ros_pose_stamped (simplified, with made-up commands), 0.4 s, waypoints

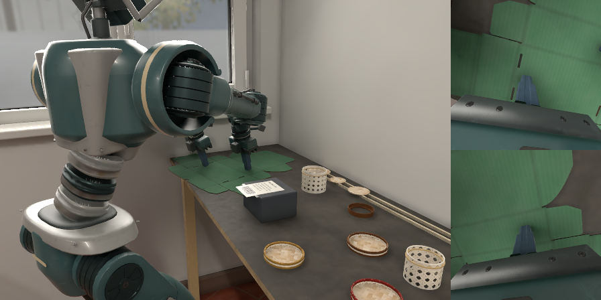R 597 22 17, 22 -5 -97, -25 -97 -1, 0. L 534 184 17, 29 -6 -95, -24 -97 -1, 0. Base. Camera -416 -701 454, 74 61 -29, 63 -78 -2
right_pose: {position: {x: 0.5966, y: 0.0219, z: 0.0167}, orientation: {x: 0.985, y: -0.127, z: 0.113, w: 0.010}}
right_gripper: {position: 0.0000}
left_pose: {position: {x: 0.5336, y: 0.1836, z: 0.0172}, orientation: {x: 0.981, y: -0.121, z: 0.150, w: 0.013}}
left_gripper: {position: 0.0000}
base: {forward: 0.0000, left: 0.0000, turn_left: 0.000}

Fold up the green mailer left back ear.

right_pose: {position: {x: 0.5971, y: 0.0176, z: 0.0127}, orientation: {x: 0.988, y: -0.107, z: 0.113, w: 0.007}}
right_gripper: {position: 0.0003}
left_pose: {position: {x: 0.5267, y: 0.1762, z: 0.0133}, orientation: {x: 0.984, y: -0.101, z: 0.147, w: 0.011}}
left_gripper: {position: 0.0004}
base: {forward: 0.0000, left: 0.0001, turn_left: 0.000}
